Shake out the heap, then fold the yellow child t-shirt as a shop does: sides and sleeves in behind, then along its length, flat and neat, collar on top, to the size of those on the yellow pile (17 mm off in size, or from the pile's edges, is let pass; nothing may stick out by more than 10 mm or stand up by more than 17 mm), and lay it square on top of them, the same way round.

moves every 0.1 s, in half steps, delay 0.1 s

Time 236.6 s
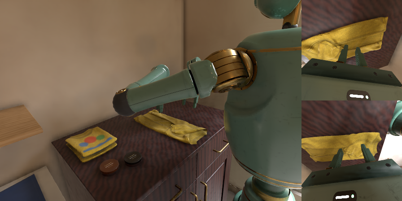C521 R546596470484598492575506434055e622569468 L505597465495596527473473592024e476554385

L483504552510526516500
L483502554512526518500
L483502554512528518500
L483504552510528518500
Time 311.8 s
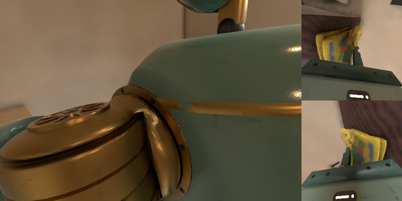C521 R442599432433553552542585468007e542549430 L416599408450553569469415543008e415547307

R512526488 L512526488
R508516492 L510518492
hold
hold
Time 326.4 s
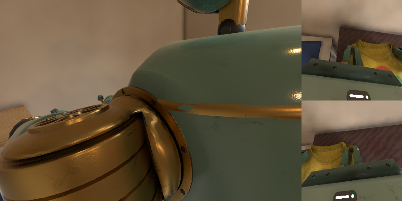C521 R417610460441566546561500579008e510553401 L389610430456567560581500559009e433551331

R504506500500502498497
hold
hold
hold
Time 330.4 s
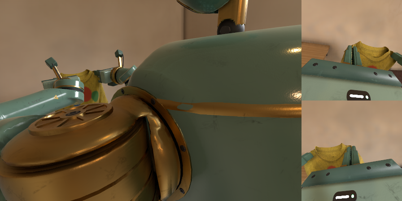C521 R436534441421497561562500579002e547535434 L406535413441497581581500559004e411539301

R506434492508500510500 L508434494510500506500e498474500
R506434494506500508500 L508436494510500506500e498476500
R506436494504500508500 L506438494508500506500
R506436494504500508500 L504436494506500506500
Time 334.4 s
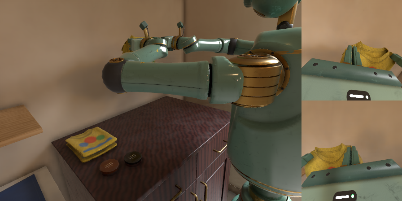C521 R504505503422483559560500580002e611523498 L475505474441482579580500560004e477527363

B500486500
hold
hold
hold
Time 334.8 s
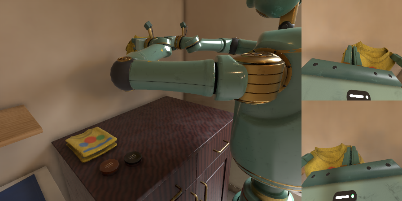C521 R507505506421483559560500580002e615523503 L478505477441482579580500560004e481527368

hold
hold
R486506518 L486506518
R469512533 L469512535
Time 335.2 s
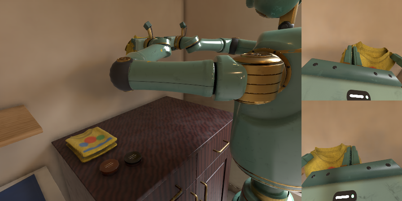C521 R507505506421483559560500580002e615523503 L477505477441482579580500560004e481527368

R459518543500502500500 L459518545
R461518543 L459518543500502500500
R465516541 L463516541
R465514541 L463516541
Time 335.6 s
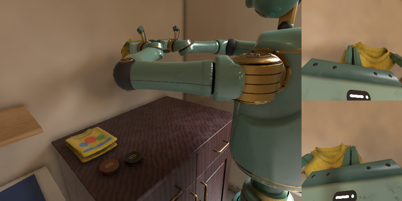C521 R498509515422483560561500579002e611524501 L469509486441482579580500560004e482528372

R463516541 L463518543500502498500
R463520541500502500500 L463520543
R471524533 L469524533
R479528523 L479528523
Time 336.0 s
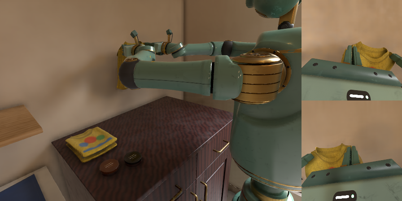C521 R490513523423483561562500579002e606526499 L461513495442483580581500559004e485529379

R484532518 L484532516
R486534514 L486532514
R498534504 L496534502
R510534490 L510534490
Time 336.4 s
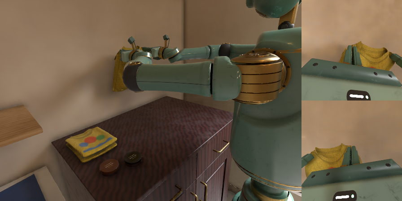C521 R487520527423483561562500579002e602529497 L457520499442483580581500559004e487532382

R520532482e514516508 L518534480
R522530479 L522532479
R525530473 L523530473
R529528469 L529526469e489516474
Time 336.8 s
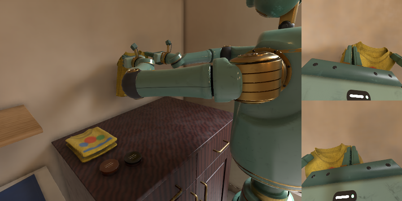C521 R490527524422483561562500579002e604533498 L461527495442483580581500559004e486537380

R533524465 L533524465
R533524465 L535522465
R533524465 L533524465
R533524465 L533524465
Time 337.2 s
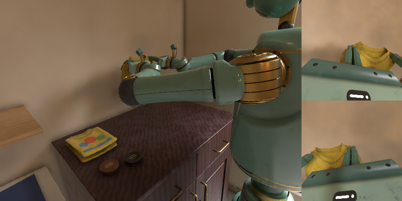C521 R497533517422483561562500579002e609538500 L468533488442483580581500559004e484541374

R533524465 L533524465
R533524465e520518506 L533524465
R533526465 L533526465
R533526465 L533526465
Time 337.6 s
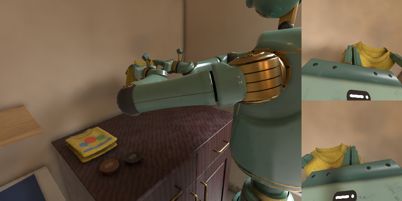C521 R504538509422483561562500579002e614543501 L474538481442483580581500559004e483546369

R533528467 L531526467
R529524469 L529526469e502518484
R520516480 L520516480e500508490
L508504492
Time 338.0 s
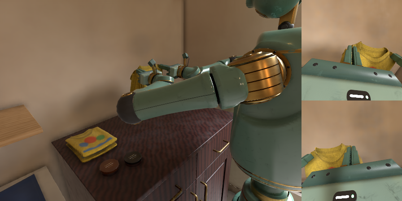C521 R510544503422483561562500579002e617548502 L481544475442483580581500559004e483551365

hold
hold
hold
hold
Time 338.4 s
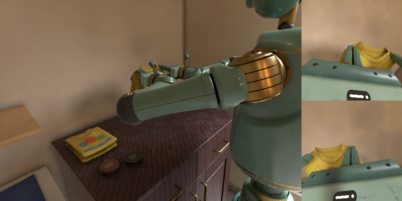C521 R511544503423483561562500579002e618549501 L481544474442483580581500559004e483551364

L502500500
hold
hold
hold
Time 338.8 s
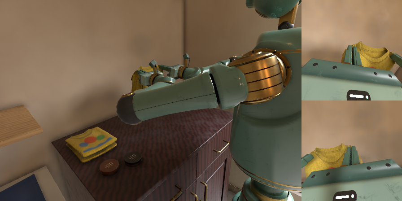C521 R511544503423483561562500579002e618549501 L481544474442483580581500559004e483551364

R514510486 L514510486
R525522471 L527522471
R533528465 L533528465
R533528463 L533528465
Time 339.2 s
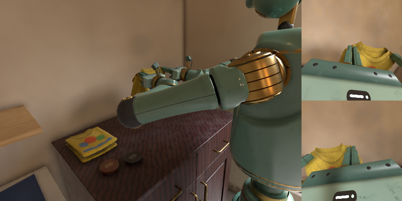C521 R514547499422483561562500579002e619551501 L484548471442483580581500559004e483553363

R533534465 L533532465
R535538465502498502500e518526496 L535536465502502502500
R535538463 L535538465
R535538463502498502500 L535538463502502502500
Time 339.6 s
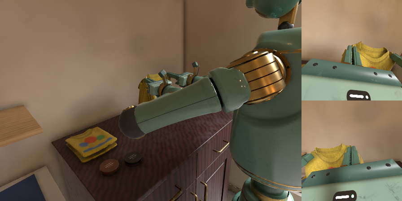C521 R521555492422482560561500579002e623557500 L491555464443482580581500558004e485559358

R533538463 L535538463
R535538463500498502500 L535538463502502502500e510522480
R535538463500496502500 L533538465502502502500
R535538463 L535538465502504500500
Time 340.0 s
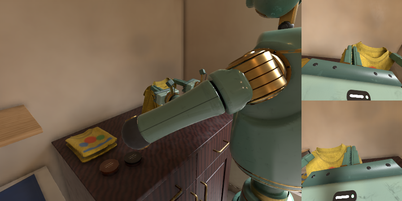C521 R528563484421481559560500580002e626564498 L499563456444481581582500557004e487565354

R535538465502498502500 L535540463502504500500
R533538465502498502500 L535538463
R533538465 L535538463502502502500
R533540465502498502500e512524488 L533538465
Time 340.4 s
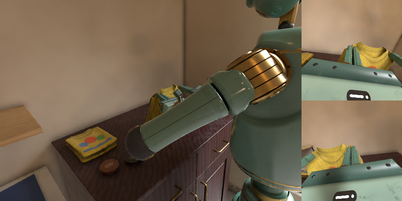C521 R535571477420480557558500581002e631570495 L506571449446480582583500555004e489570349

R531538467 L529538467502502502500
R527536471502498502500 L527538471
R525536473 L525536473502502500500e512516490
R525538473500498502500 L527536473502502500500e512514492
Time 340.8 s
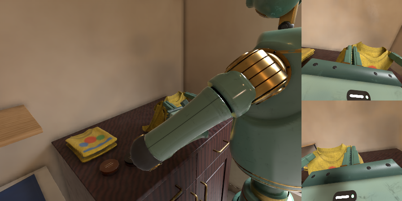C521 R542579470420478555557500582002e633575492 L512580442447479582584500554004e493575345

R525536473500498502500 L525536473502502502500
R525536473502498502500 L525538473502502502500
R527536471502498502500 L525538473502502502500
R525536471 L525536473502502500500
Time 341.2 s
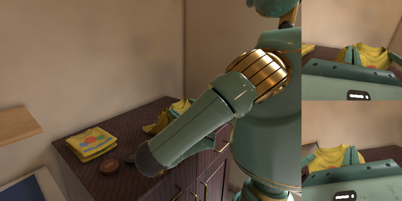C521 R547587465419477554556500583002e636580489 L518588436449477583585500553004e496579343

R525538473500498502500 L527536473502502500500
R525536473502498502500 L527536473502504500500
R525536473502498502500 L525536473
R525536473 L525536473502502502500
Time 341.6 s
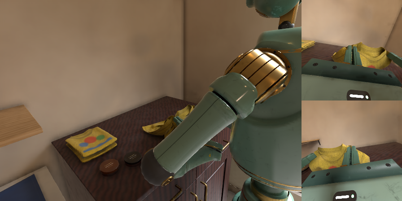C521 R553595459419475553554500584002e639585485 L523595431450476583586499551004e500583340

R525536473502498502500e508516484 L525538473502502502500
R525534475 L523534475
R516522484500498500500 L516520484
L506508494
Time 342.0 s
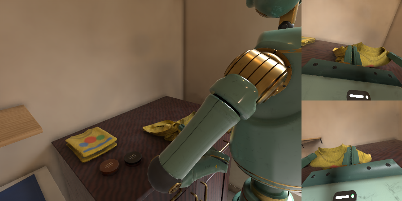C521 R558603454418474552553500585002e641588481 L528603426451474584587500550004e504587337

hold
hold
hold
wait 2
R500500502
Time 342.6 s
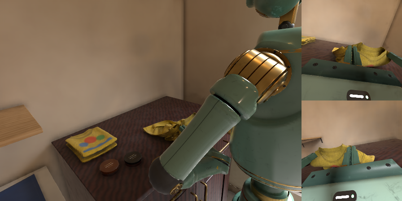C521 R558603454418475551553500585002e641589480 L528603425451474584587500550004e504587337

hold
hold
hold
R504502498500500500530 L504502498500500500529
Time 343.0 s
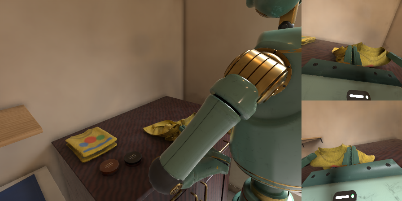C521 R558603454418475551553500585002e641589480 L528603425451474584587500550004e504587337

R506504496 L504504496
R506504494 L506504494
R506502494 L506502494
R506498492 L508500492
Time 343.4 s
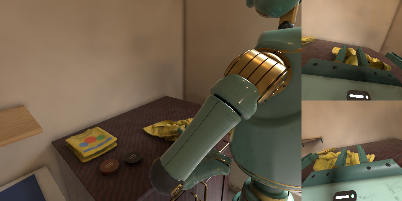C521 R559604453418475551553500585032e642589480 L529604425451475584587500550033e505588337

R508494492 L508496492
R510492490 L510492490e496498502
R510488492 L508488490e494496500
R510470504494500490500 L496468492490500494500
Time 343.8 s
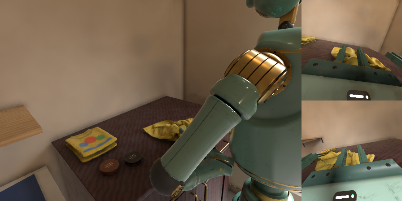C521 R560603451418475551553500585032e643590479 L531603423452475584587500550033e505588336

R508452514488500480500 L484448492478500489500
R506458514490500482500 L478436491474500485500
L480440490476500485500
L488462494484500490500
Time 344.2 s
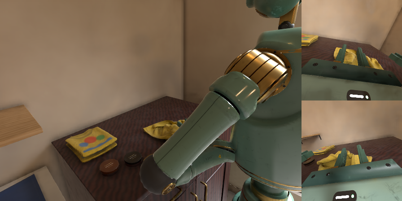C521 R562595453416487552553500585032e645586484 L528592421450492586586500550033e499582332

L496486498
hold
hold
hold
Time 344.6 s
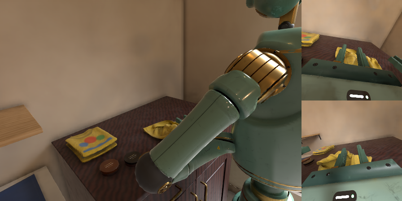C521 R562595453416486552553500585032e646586484 L527589421450497586587500550033e497578330

hold
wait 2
R485492528496498492500 L474498517496502498500
R469484559490498486500e497452546 L447496535490502494500e466458509
R462480575488498482500e497438554 L433494546488502492500
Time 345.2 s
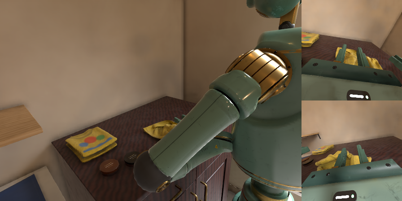C521 R560594457415490552552499585032e646584485 L523589423450499587587500550033e496577330

R462482575488498482500e501436550 L435496546488502492500
R466480571490496482500 L437496541488504494500
R466480569490498482500 L437494539486504494500
R466482571490498480500 L437494541486502494500
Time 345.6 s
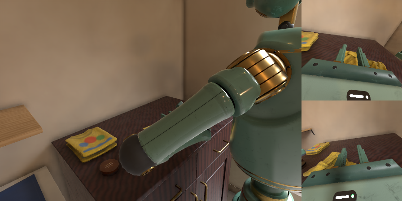C521 R552590473414505551551500586032e646571496 L509588432452509587588500548033e489567332

R468482569488500482500 L439494539488500492500
R483484546480508488500 L457492523494492484500
R499488522474516497500e492492504 L478492503497482474500
R508490510470522501500 L490492492499478470500
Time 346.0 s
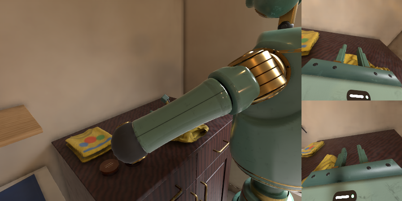C521 R546587485417520552554505584032e646560501 L498587439451519585586495551033e485560334

R510490510470524501500 L492492490499476470500
R508494510470524501500 L490492492499476470500e500506518
R508494510470524501500 L490492492499476470500
R508492510470524501500 L490492492499476470500
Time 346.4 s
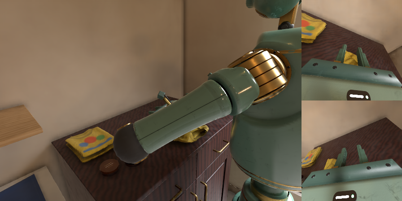C521 R548586487426532559567523571032e644562501 L496586437443531576573477564033e485562336

R508492510472524501500 L492492492499476470500
R508492508472524501500 L492492492499476470500
R508492508470524501500 L492492492499476470500
R508492508470524501500 L490492492499476472500
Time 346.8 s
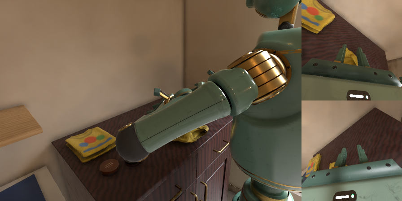C521 R550584489435543563576535555032e642566499 L495584436440543567557465574033e486563340

R508492508472524501500 L492492494499476472500
R508492508472524501500 L492492492497476470500
R508492508470526501500 L494492492499476470500
R506492506470524501500e478502497 L494492492499476470500
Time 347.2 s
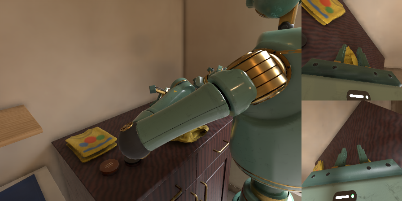C521 R551582490447558562584546529032e638569497 L493582434440558555532454583033e486565344

R506492506470524501500 L494494492499476470500
R508492506470524501500 L492492494499476470500
R508494506470524501500 L494492494499476470500
R508492506472524501500 L496492492499476470500
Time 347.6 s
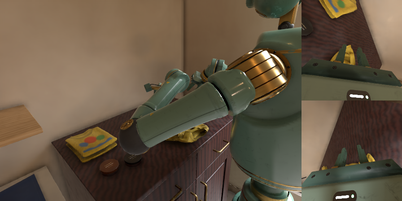C521 R553581492457571556587550503032e634569497 L491581432446571545507450586033e486564347

R506490506472524501500 L496492492499476472500
R506490504470524501500 L494490492499476472500
R508490504470524501500 L496490492499476470500
R508492504470524501500 L496490494499476468500
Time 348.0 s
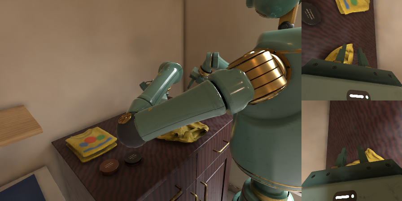C521 R554579493465582546584548477032e632565498 L490579431455581537481451585033e484561350

R506490504470522501500 L496490494499476470500
R506490504470522501500 L498490494499476470500
R506490502470524501500 L498490494499478470500
R508490502470524501500 L498490494499478470500
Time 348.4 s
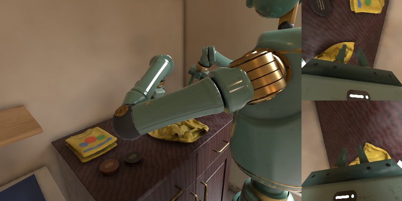C521 R556578494472590532578541454032e632559501 L489578430468590530456458580033e482555351

R506490502470524501500e504484506 L496490494499476470500
R506490502470524501500 L498490494499476470500
R504490502472522501500 L498490494499478472500
R504492502482514500500 L498492496500486482500
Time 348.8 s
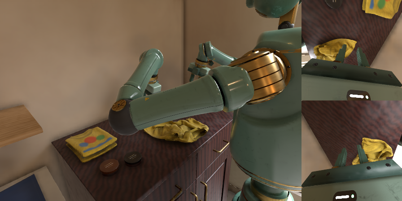C521 R557576494476596517568529433032e633555503 L489576429484595525436471571033e481551350

hold
hold
hold
R474516505502500502522 L484518520502500504522
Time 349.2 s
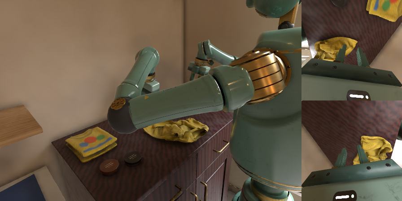C521 R557575494476596512565525429032e634554504 L488575428488596525431474568033e480550349

R448534511504500504500 L467534543506500506500
R434544518506500506500 L455544555508500508500e521552532
R432542518508500508500 L455542555508498508500e523552533
R434542514508500508500 L457542553508498508500
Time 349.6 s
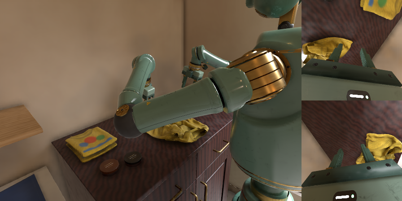C521 R546582497473595515565529429054e627560500 L481582437485595528432469567055e483556354

R436542513508502506500 L457540553510498510500
R436542515508502506500e455538461 L457540553510500510500
R438538515506500508500 L459538549508500510500
R462524509504500506500 L475526531
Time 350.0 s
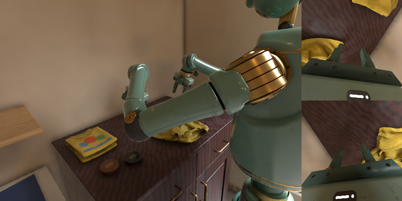C521 R533590500470593520563535430054e617568493 L473590448480592533434462565055e487564361

R486508502 L492508512504500504500
hold
hold
hold
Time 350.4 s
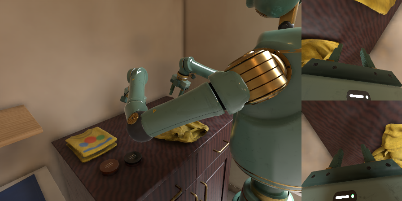C521 R530592501468593521562537431054e614570490 L471592451478591535434460564055e489566363

hold
R496500494506486500478 L502500492500500498478
R490500488514472498500 L506498482498502498500
R486502484516466498500 L507496478498502498500
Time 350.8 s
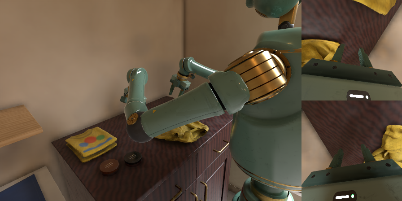C521 R529593500467592521567539436041e614570490 L471593450478591535434460564033e489566362

R484502486516466500500 L507498478498504496500
R486502486516466500500 L506498480496504496500
R486500486516466498500 L506498480496504496500
R486500484514466498500 L508496480
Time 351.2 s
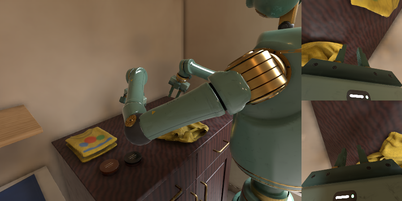C521 R526593497463590524580544459032e614571489 L472592446481592533435463566033e488565359

R486500484514466498500 L507498478498502496500
R486502484516466500500 L505498478498504496500
R486502486516466500500 L506498480498504496500
R486502486514466498500 L508498480496504496500
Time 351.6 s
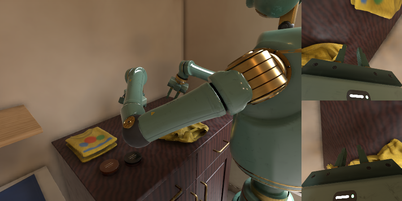C521 R522594494458588524588546486032e613571489 L473592441484593532436465568033e487565355

R486500486516466498500 L508498480
R486502484516466500500 L508498480498504496500
R486502482514466500500 L505498478498504496500
R486502484514466498500 L505498478496504496500
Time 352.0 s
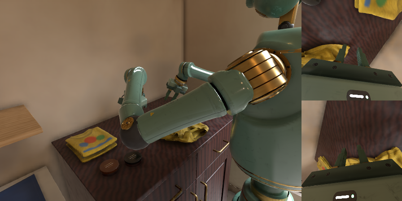C521 R519594491454586523589545513032e613571489 L475592437487594531437468571033e486564352

R486502484516466498500 L508498480496502496500
R486502484516466500500 L508498480498502496500
R488500484514466500500 L507498478498504496500
R488500484514466500500 L507498478498504496500
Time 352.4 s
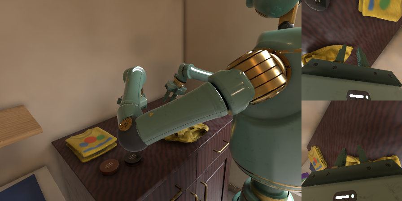C521 R516595488450584520584541536032e612570489 L476591433490595530437471572033e485563348

R486502484516466498500 L508496480496504496500
R486502484516466498500 L506498480
R486502484514466500500 L505498478498504498500
R488502484514466500500 L507498478498504496500
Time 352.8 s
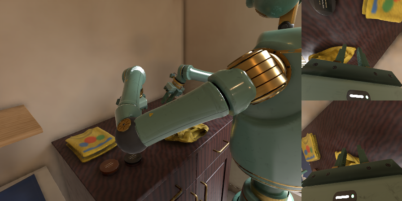C521 R513595485446583516570533563032e611569489 L477591428493596528439474574033e485562345

R488502482516468498500 L508496480496504496500
R486502482516468498500e492500494 L506496480496502496500
R486502484514466500500e492502496 L506498480498502496500e502500486
R488500482514466500500 L505498478498504496500
